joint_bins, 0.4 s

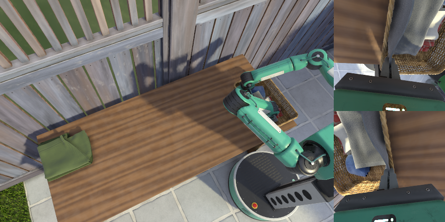R joints 94 -3 -118 71 -77 76 73, 597 57 926, -5 -19 -98, 5 98 -19, 3. L joints 107 20 -134 129 -103 39 -76, 369 58 925, -5 -20 -98, -4 -98 20, 3. Torso joints 709. Base. Camera 156 912 2326, 38 -21 -90, -48 -88 1

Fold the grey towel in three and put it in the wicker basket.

129 130 129 130 128 127 128 1 127 129 132 127 132 134 125 2 125 128 128 128
